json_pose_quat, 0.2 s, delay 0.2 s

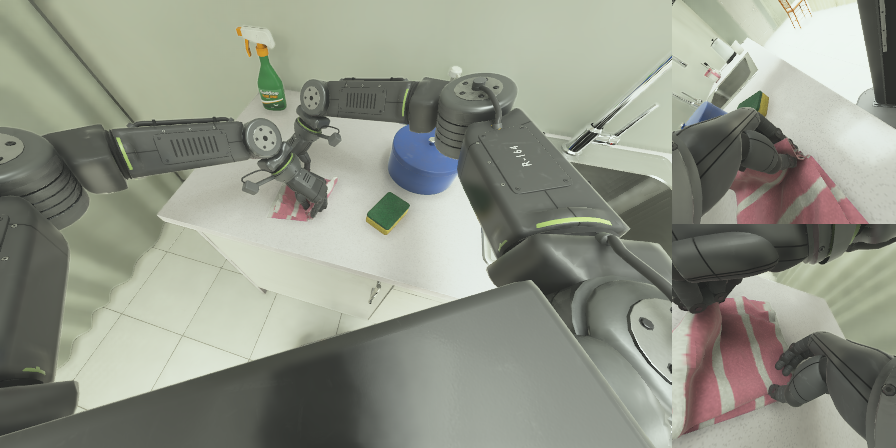R 566 -36 927, 2 -10 -100, -16 98 -10, 20, tips 13 23 104, 20 56 105, 5 56 106, -8 34 55, -18 33 50. L 436 -47 933, 1 0 -100, 53 85 0, 0, tips 11 -30 105, 21 -41 105, 3 -41 106, -9 -36 47, -18 -35 42. Camera 121 -18 1390, 50 -14 -86, -26 -97 0
{"right": {"position": [0.566, -0.036, 0.927], "rotation": [0.006, -0.079, 0.996, -0.048], "gripper": 0.020, "thumb": [0.013, 0.023, 0.104], "index": [0.020, 0.056, 0.105], "middle": [0.005, 0.056, 0.106], "ring": [-0.008, 0.034, 0.055], "little": [-0.018, 0.033, 0.050]}, "left": {"position": [0.436, -0.047, 0.933], "rotation": [0.003, 0.273, 0.962, 0.000], "gripper": 0.000, "thumb": [0.011, -0.030, 0.105], "index": [0.021, -0.041, 0.105], "middle": [0.003, -0.041, 0.106], "ring": [-0.009, -0.036, 0.047], "little": [-0.018, -0.035, 0.042]}}

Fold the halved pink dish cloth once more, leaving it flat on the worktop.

{"right": {"position": [0.569, -0.046, 0.926], "rotation": [0.005, -0.079, 0.995, -0.054], "thumb": [0.013, 0.022, 0.104], "middle": [0.005, 0.056, 0.105], "ring": [-0.009, 0.034, 0.055]}, "left": {"position": [0.436, -0.047, 0.932], "thumb": [0.015, -0.052, 0.097], "index": [0.017, -0.031, 0.101], "middle": [0.004, -0.031, 0.101]}}
